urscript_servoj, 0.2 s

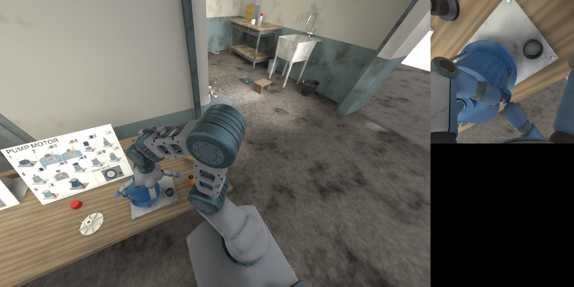R joints -25 -20 -14 142 -5 39 -135, 393 279 134, 11 20 -97, -99 -4 -12, 12, tips 0 -16 127, 124 0 138, 0 16 128, -124 0 138. Torso joints 583. Base. Camera 13 132 734, 62 -27 -74, -39 -92 0
servoj([-0.4282, -0.3475, -0.2374, 2.4760, -0.0810, 0.6810, -2.3631])
rq_move(236)
set_thumb([0.000, -0.016, 0.127])
set_index([0.124, 0.000, 0.138])
set_middle([0.000, 0.016, 0.128])
set_ring([-0.124, 0.000, 0.138])
set_torso([0.583])
set_base([0.000, 0.000, 0.0000])

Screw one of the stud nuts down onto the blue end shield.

servoj([-0.2997, -0.5711, -0.1929, 2.4383, -0.0508, 0.6743, -2.7913])
set_middle([0.000, 0.016, 0.127])
set_ring([-0.124, 0.000, 0.137])
